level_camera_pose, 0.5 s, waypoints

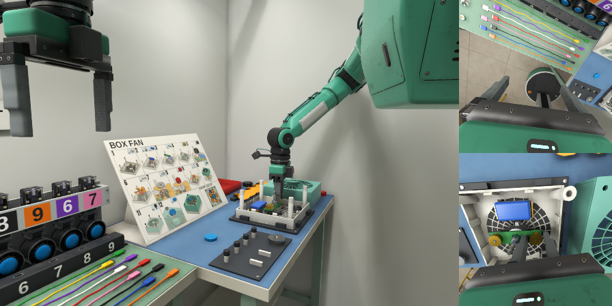R 174 281 949, 0 100 -1, 38 1 93, 34. L -204 13 359, 0 100 0, 30 0 96, 110. Base. Camera 336, 0 13 99, 100 -1 0
R544570487500600499538501593034 L449503340500600500530500596110 B500500500

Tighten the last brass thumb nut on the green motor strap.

R543570487500600499430501571034
